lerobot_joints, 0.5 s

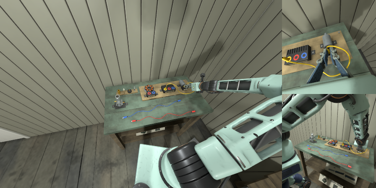R joints 62 56 43 103 45 6 -106, 644 -186 73, 67 22 -71, 33 -94 2, 11. Torso joints 351. Base. Camera -3 145 682, 63 9 -77, 14 -99 0
{"j1.pos": 62.0, "j2.pos": 55.5, "j3.pos": 42.5, "j4.pos": 103.1, "j5.pos": 45.2, "j6.pos": 6.1, "j7.pos": -106.1, "grip.pos": 8, "t1.pos": 351.1, "forward.pos": 0.0, "left.pos": 0.0, "turn_left.pos": 0.0}

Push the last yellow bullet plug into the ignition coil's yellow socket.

{"j1.pos": 63.9, "j2.pos": 55.7, "j3.pos": 44.2, "j4.pos": 104.3, "j5.pos": 44.8, "j6.pos": 5.3, "j7.pos": -106.9, "grip.pos": 17, "t1.pos": 351.6, "forward.pos": -0.1, "left.pos": 0.0, "turn_left.pos": 0.0}
